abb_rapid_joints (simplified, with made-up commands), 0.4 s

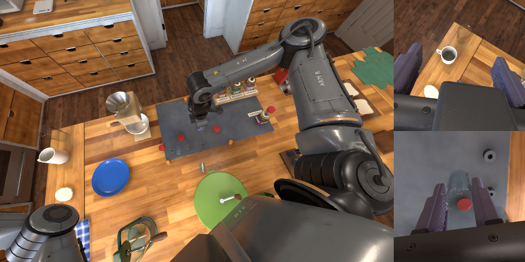R joints 97 45 -113 117 -71 -4 92, 410 -220 1064, 0 0 -100, -93 38 0, 33. L joints 63 10 21 83 12 -104 -35, 685 472 1423, 71 0 -70, 0 -100 0, 94. Torso joints 583. Base. Head -39 69. Camera 203 -35 1690, 28 -23 -93, -63 -77 0
T_ROB_R: MoveAbsJ [96.5,45.0,-113.1,116.6,-71.4,-4.1,92.2], v10, fine, tool0;
T_ROB_R: g_MoveTo 33.3;
T_ROB_L: MoveAbsJ [63.3,10.5,21.0,82.9,12.1,-103.7,-34.8], v10, fine, tool0;
T_ROB_L: g_MoveTo 94.0;
Set_torso [582.9];
Set_base [0.0,0.0,0.0];
Set_head [-39.3,68.7];

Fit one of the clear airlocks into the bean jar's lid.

T_ROB_R: MoveAbsJ [101.0,56.6,-115.7,112.6,-72.5,-0.7,76.6], v300, fine, tool0;
T_ROB_R: g_MoveTo 30.3;
T_ROB_L: MoveAbsJ [63.3,10.5,20.9,82.9,12.1,-103.7,-34.8], v10, fine, tool0;
Set_base [0.1,0.2,0.0];
